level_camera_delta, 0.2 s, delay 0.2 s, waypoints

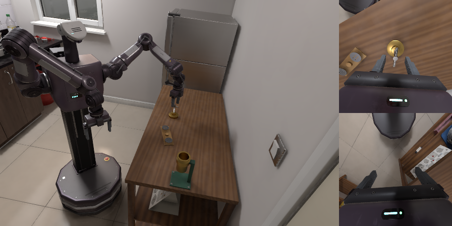R -304 722 826, 0 100 0, 78 0 63, 110. L 121 759 1256, 0 100 0, 59 0 81, 54. Base. Camera 872, 6 56 83, 99 -10 0

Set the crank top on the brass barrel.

R500499500500500500500 L500565501500500500500 B500500500
